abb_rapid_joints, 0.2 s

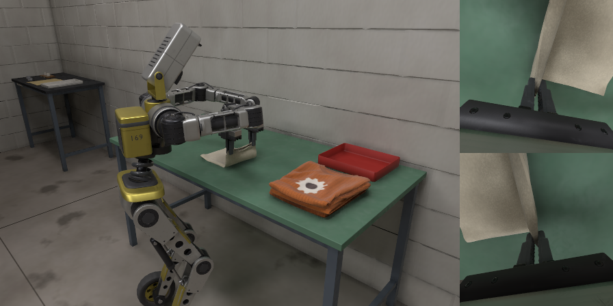R joints 93 5 -99 93 -86 79 -114, 376 62 889, -2 4 -100, 36 -93 -4, 8. L joints 92 24 -99 75 93 -83 -109, 528 121 889, 0 1 -100, -36 93 1, 8. Torso joints 374. Base. Camera -241 -1408 1506, 36 86 -36, 92 -40 -2
T_ROB_R: MoveAbsJ [92.8,5.2,-98.7,93.2,-86.5,79.4,-113.9], vmax, fine, tool0;
T_ROB_R: g_MoveTo 8.5;
T_ROB_L: MoveAbsJ [91.7,24.4,-98.8,75.0,93.2,-82.8,-108.6], vmax, fine, tool0;
T_ROB_L: g_MoveTo 8.0;
Set_torso [374.2];
Set_base [0.0,0.0,0.0];

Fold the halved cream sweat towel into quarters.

T_ROB_R: MoveAbsJ [94.1,1.9,-97.8,91.3,-85.3,81.3,-112.5], vmax, fine, tool0;
T_ROB_R: g_MoveTo 5.1;
T_ROB_L: MoveAbsJ [92.3,29.5,-97.3,79.7,93.8,-81.8,-109.1], vmax, fine, tool0;
T_ROB_L: g_MoveTo 4.9;
